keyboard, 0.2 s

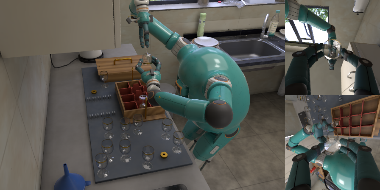R 26 490 1146, 12 85 -51, -13 52 84, 40, tips 0 -30 146, 12 26 147, -12 27 147. L 34 557 1099, -16 -25 95, -99 -1 -16, 39, tips 0 28 145, 12 -29 147, -12 -28 146. Base. Camera 828, 1 57 82, 100 -2 0

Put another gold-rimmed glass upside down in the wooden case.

R> x16 thumb 0 2 0 middle 0 -1 0 L> x15
